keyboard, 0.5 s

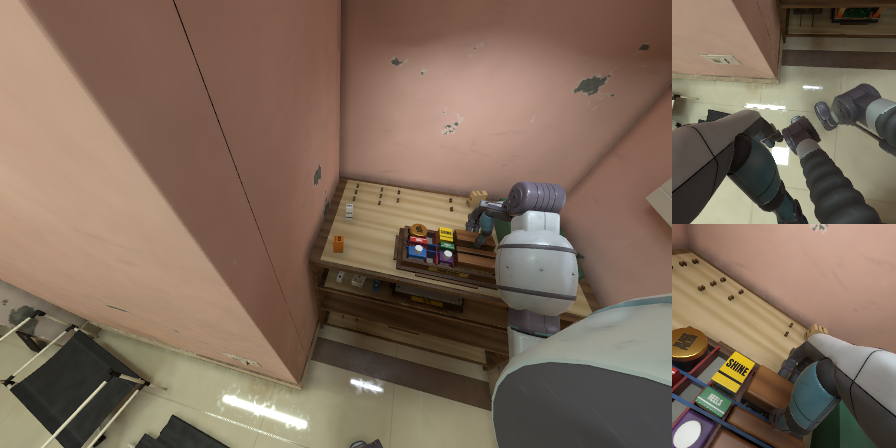R 463 621 499, -5 99 -16, 24 17 96, 52, tips 21 22 153, 34 95 155, 9 95 155. L -126 804 -150, 32 63 -71, 25 -78 -58, 119, tips 21 14 152, 30 -130 154, 6 -130 154. Base. Camera 1477, 0 75 66, 100 0 0

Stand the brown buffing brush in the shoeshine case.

R> z7 thumb 0 -7 0 index 0 5 0 middle 0 5 0
